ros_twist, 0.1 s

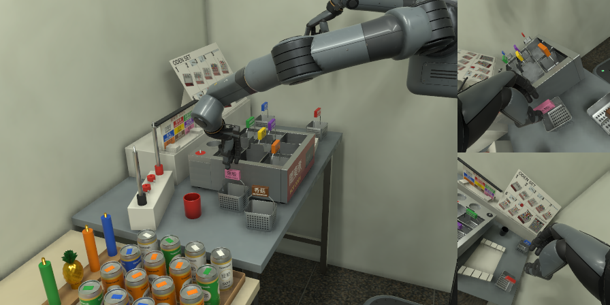R 544 -388 414, 0 -1 -100, 100 0 0, 27, tips 17 25 124, 25 68 124, 6 69 125, -13 40 66. L 601 210 160, 1 0 -100, -8 100 0, 27, tips 17 -25 123, 25 -68 125, 6 -69 124, -13 -40 67. Base. Camera -37 1277 741, 47 -78 -40, -87 -50 -5

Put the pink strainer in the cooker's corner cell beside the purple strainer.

right_twist: {linear: {x: 0.000, y: 0.000, z: 0.000}, angular: {x: 0.00, y: 0.00, z: 0.00}}
right_gripper: {position: 0.027}
right_thumb: {thumb_x: 0.000, thumb_y: 0.000, thumb_z: 0.000}
right_index: {index_x: 0.000, index_y: 0.000, index_z: 0.000}
right_middle: {middle_x: 0.000, middle_y: 0.000, middle_z: 0.000}
right_ring: {ring_x: 0.000, ring_y: 0.000, ring_z: 0.000}
left_twist: {linear: {x: -0.001, y: -0.009, z: -0.097}, angular: {x: 0.00, y: 0.00, z: -0.05}}
left_gripper: {position: 0.020}
left_thumb: {thumb_x: 0.000, thumb_y: -0.026, thumb_z: 0.000}
left_index: {index_x: -0.007, index_y: 0.030, index_z: -0.005}
left_middle: {middle_x: 0.000, middle_y: 0.029, middle_z: 0.000}
left_ring: {ring_x: 0.000, ring_y: 0.000, ring_z: 0.000}
cmd_vel: {linear: {x: 0.000, y: 0.000}, angular: {z: 0.00}}
